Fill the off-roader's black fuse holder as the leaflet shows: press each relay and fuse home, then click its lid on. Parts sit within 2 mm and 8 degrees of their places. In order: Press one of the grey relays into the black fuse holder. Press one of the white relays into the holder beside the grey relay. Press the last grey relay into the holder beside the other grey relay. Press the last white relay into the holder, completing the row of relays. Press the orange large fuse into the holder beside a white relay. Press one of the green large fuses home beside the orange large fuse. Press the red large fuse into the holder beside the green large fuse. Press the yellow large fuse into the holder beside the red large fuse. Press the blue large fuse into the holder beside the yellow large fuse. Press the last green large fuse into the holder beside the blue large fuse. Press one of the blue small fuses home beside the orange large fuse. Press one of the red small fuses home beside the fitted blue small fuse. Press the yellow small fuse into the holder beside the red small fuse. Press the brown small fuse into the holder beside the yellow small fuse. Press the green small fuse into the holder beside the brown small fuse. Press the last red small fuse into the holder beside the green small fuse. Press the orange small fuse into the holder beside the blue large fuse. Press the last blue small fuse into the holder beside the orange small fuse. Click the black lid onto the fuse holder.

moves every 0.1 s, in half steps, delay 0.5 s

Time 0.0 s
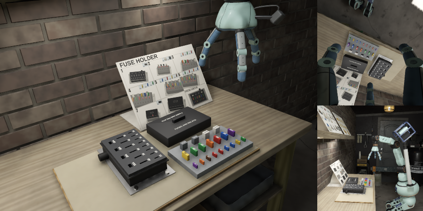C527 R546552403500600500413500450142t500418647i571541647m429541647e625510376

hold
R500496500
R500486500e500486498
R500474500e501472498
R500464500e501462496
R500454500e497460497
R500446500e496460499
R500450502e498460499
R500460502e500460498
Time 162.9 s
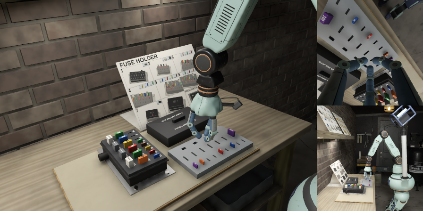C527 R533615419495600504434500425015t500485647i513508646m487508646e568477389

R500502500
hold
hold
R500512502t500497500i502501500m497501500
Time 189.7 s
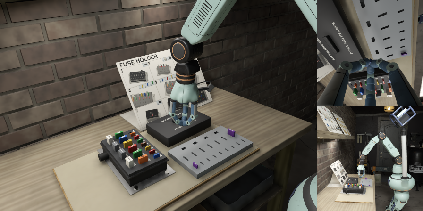C527 R512610434494600502484501401000t500490645i504505644m495505644e561484394

R423508515500472502500
R439510513500480502500
R461514510500488502500
R481516505500494502500
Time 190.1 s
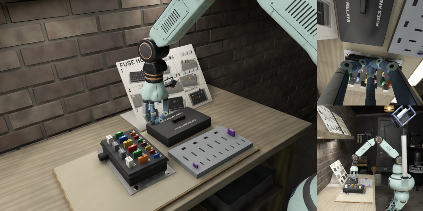C527 R484610440494600499535502406000t500490645i504505644m495505644e544500399

R492512502500496502500
hold
hold
hold
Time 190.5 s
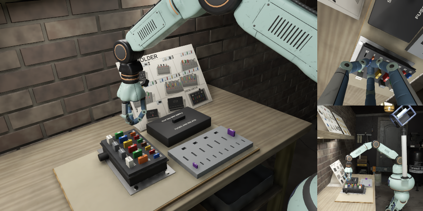C527 R470611442494600498553501415000t500490645i504505644m495505644e537509401

R502510501500502502500
R504520501499502502500
R502524501
R500520500
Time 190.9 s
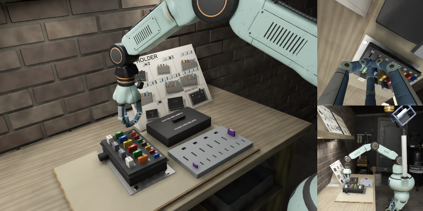C527 R467613443493600498556502417000t500490645i504505644m495505644e536513401

R500516500
R500512500
R500512500
R500514500
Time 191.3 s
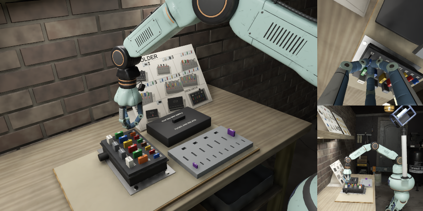C527 R468616443492600497555502416000t500490645i504505644m495505644e536513402

R500516500
R500520500
R500522500
R500524500
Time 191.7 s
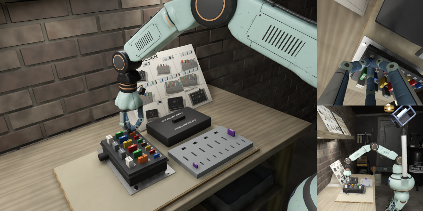C527 R467619443492600497555502416000t500490645i504506644m495505644e535515402

Rm528481473
hold
R500508500
R502498500
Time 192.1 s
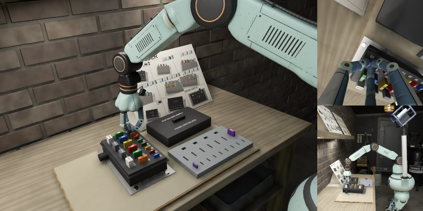C527 R467620443492600498555503416000t500491645i504506643m495505644e535516403

hold
R500498500
hold
hold
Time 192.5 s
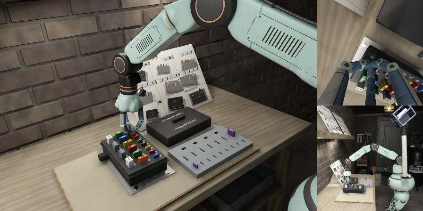C527 R467621443492600498555503416000t500491645i504506644m495506644e535516403

Rt500514492i484489488m516489488
Rt500499500i499500500m501500500
Rt500498500i502501500m498501500
Rt500498500i502501500
hold
